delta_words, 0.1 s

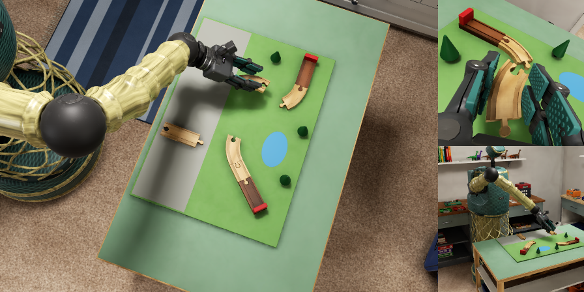R 144 1313 604, 84 53 -9, -10 -1 -99, 39. Camera 1409, 4 96 29, 100 -4 0

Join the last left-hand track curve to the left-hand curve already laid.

R left 7 near 31 tipaway 1 ccw 14 close 9
